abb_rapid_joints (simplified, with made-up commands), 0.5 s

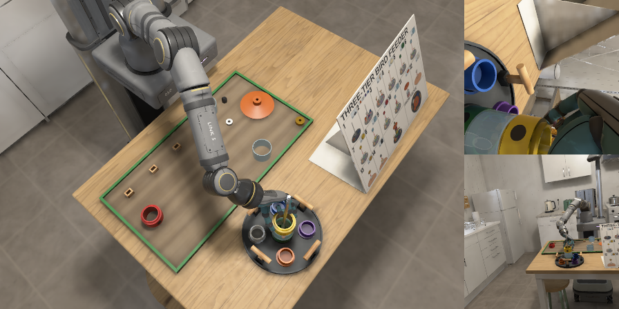R joints 10 66 -23 61 -90 -51 20, 682 -140 109, 60 -22 -77, 34 94 0, 36, tips 12 5 105, 13 71 106, 6 38 53. Torso joints 558. Base. Camera 811 -401 1001, -35 32 -88, 76 65 -7
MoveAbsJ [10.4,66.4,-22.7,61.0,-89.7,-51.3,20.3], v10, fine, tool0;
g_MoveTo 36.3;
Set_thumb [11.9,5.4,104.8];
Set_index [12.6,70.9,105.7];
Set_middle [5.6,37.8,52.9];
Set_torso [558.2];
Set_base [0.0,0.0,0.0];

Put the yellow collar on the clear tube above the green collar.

MoveAbsJ [10.5,67.1,-22.5,60.6,-89.4,-51.1,20.0], v10, fine, tool0;
g_MoveTo 40.3;
Set_thumb [12.0,2.5,104.7];
Set_index [12.6,73.8,105.6];
Set_middle [5.6,37.9,52.8];
Set_base [-0.2,-0.1,0.0];
